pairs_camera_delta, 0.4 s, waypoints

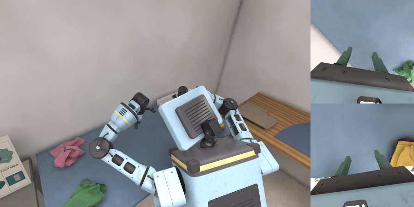R 183 97 1193, -1 82 57, 68 -41 60, 70. L -114 121 1014, -18 66 73, -15 72 -68, 60. Base. Camera 911, 2 -82 -57

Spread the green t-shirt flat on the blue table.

R: position x=+0 y=+0 z=-1 rotation rx=+0.1 ry=+0.2 rz=-0.1 | L: position x=+1 y=+0 z=-1 rotation rx=+0.0 ry=+0.0 rz=+0.0 | base forward=-20 left=+65 turn_left=+7.3
